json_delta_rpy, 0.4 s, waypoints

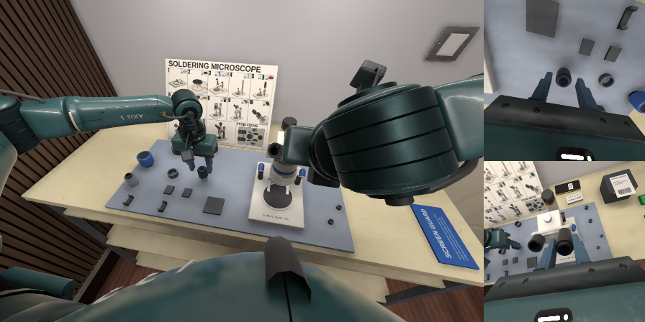R 368 -66 1115, 71 -1 -71, -2 -100 0, 30. L 461 203 922, 0 0 -100, 1 100 0, 46. Base. Head 10 46. Camera 109 14 1345, 68 12 -72, 17 -99 0

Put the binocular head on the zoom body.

{"right": {"position": {"x": 0.0, "y": 0.1, "z": 0.1}, "grip": 0.43}, "left": {"position": {"x": -0.1, "y": 0.0, "z": -0.2}}, "base": {"forward": -0.1, "left": 0.0, "turn_left": 0.0}, "head": {"pan": -0.1, "tilt": 0.0}}
